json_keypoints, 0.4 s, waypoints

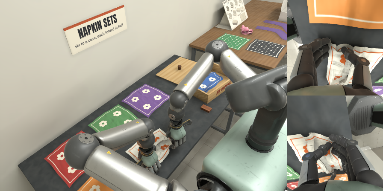R 400 -81 49, -1 0 -100, -98 18 0, 0, tips 0 -19 143, 23 -5 144, 0 -1 146, -23 -5 144. L 420 100 18, 3 0 -100, 100 4 3, 31, tips 0 25 145, 23 -23 146, 0 -23 146, -23 -24 146. Base. Camera -4 435 934, 59 -49 -64, -69 -72 -9
{"right": {"points": [400.4, -80.3, 169.1, 409.6, -82.4, 49.1, 389.9, -78.8, 49.2], "thumb": [0.0, -18.5, 142.8], "index": [23.0, -5.3, 143.7], "middle": [0.0, -1.5, 145.6], "ring": [-23.0, -5.4, 144.1]}, "left": {"points": [417.1, 100.1, 137.6, 445.5, 100.7, 18.3, 394.9, 98.8, 17.0], "thumb": [0.0, 25.4, 144.9], "index": [23.0, -22.7, 146.0], "middle": [0.0, -22.9, 146.0], "ring": [-23.0, -23.7, 146.1]}, "base": [0.0, 0.0, 0.000]}

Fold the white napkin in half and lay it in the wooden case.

{"right": {"points": [400.6, -80.3, 169.4, 409.8, -82.3, 49.3, 390.1, -78.8, 49.4], "thumb": [0.0, -14.3, 141.7], "index": [23.0, -5.7, 143.5], "middle": [0.0, -6.0, 143.7], "ring": [-23.0, -5.1, 144.0]}, "left": {"points": [416.6, 99.4, 133.3, 434.7, 99.5, 13.8, 406.0, 98.3, 13.0], "thumb": [0.0, 18.4, 145.0], "index": [23.0, -16.9, 146.4], "middle": [0.0, -17.1, 146.5], "ring": [-23.0, -17.4, 146.5]}}
